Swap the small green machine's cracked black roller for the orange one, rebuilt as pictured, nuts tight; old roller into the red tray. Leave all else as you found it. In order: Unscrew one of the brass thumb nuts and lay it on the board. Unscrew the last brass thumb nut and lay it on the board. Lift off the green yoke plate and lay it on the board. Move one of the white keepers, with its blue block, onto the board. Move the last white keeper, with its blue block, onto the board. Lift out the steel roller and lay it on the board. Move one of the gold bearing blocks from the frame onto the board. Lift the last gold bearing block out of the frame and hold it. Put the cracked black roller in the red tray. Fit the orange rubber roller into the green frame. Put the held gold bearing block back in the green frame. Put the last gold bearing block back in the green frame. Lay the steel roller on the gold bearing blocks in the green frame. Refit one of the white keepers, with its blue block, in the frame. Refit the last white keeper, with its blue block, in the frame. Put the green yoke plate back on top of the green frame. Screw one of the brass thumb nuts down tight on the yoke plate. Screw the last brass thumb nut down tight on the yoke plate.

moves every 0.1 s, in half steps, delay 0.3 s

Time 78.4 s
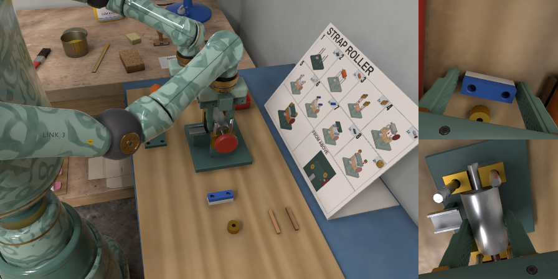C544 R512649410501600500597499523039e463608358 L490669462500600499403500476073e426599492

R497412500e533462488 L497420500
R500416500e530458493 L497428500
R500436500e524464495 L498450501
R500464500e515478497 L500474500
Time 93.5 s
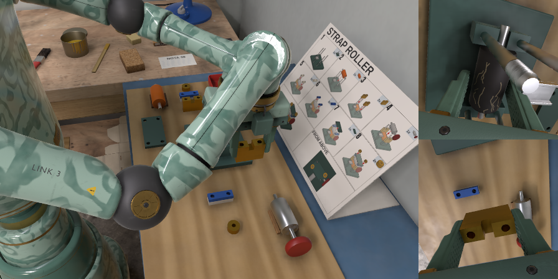C544 R526627368501600500597499523058e479603320 L511660414479598495405479477047e456592443

hold
L500496500
L498478501
L497456500499500496500
L499432498502500489500
L498416501504500485500
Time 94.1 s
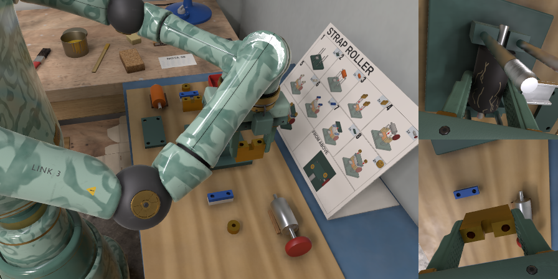C544 R526627368501600500597499523058e479603320 L511660414479598495405479477039e456592443

L498408501504500482500
L500410500504500482500
L499424498504500485500
L499442498503500488500
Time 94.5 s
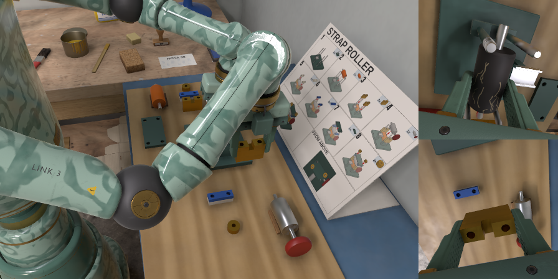C544 R526627368501600500597499523058e479603320 L511647414487599497404486476039e456587452

L500468500
L500486500
hold
L497498500
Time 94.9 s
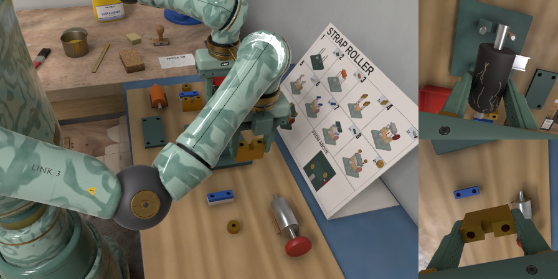C544 R526627368501600500597499523058e479603320 L511631414499600500403499476039e455580460

hold
L499498506
L504498529
L510498557499502498500
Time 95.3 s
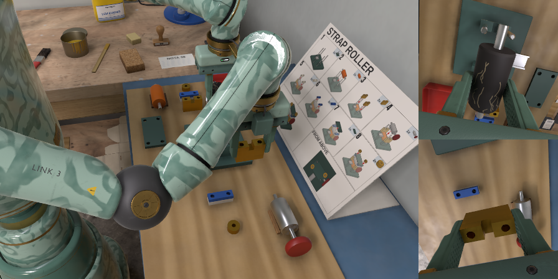C544 R526627368501600500597499523058e479603320 L511630414499600500403499476039e456579460

L514498584
L515498598500500500500
L515500603
L517502601
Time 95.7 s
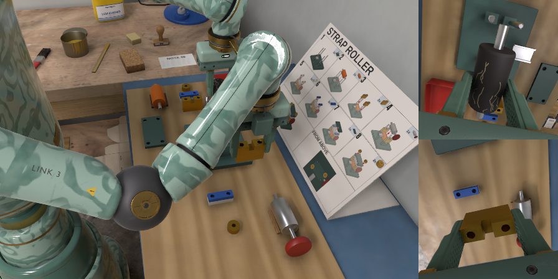C544 R526627368501600500597499523058e479603320 L512630420499600500403499477039e454579463

L517506601
L517512601
L516522600
L515534593
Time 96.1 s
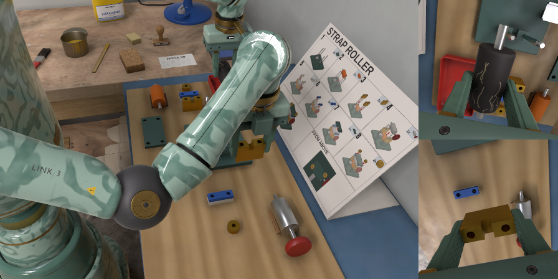C544 R526627368501600500597499523058e479603320 L516630441499600499403499477039e450580472

L513554575
L509568553
L504564526
L500548507
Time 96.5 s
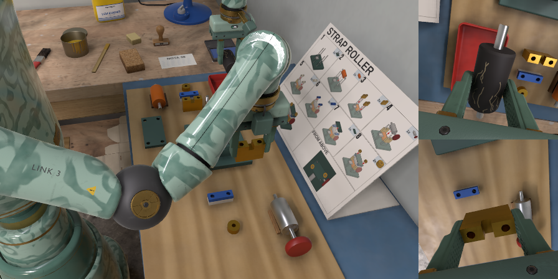C544 R526627368501600500597499523058e479603320 L519635463499600499403499477039e448582475

L500526497
hold
hold
hold
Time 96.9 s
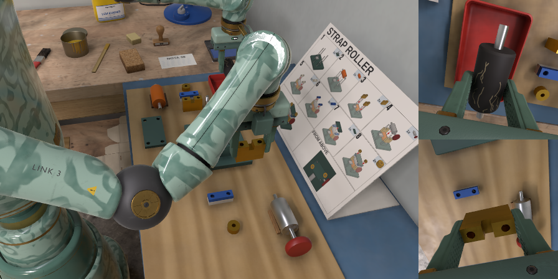C544 R526627368501600500597499523058e479603320 L520649470499600499403499477039e448587472

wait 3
L498496497
hold
L499498498
hold
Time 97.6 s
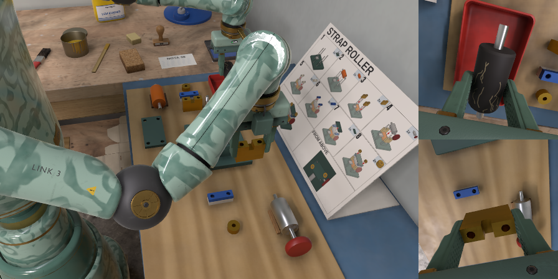C544 R526627368501600500597499523058e479603320 L520650470500600500403499477039e449587472

hold
L498524501
L500550503
L501560502
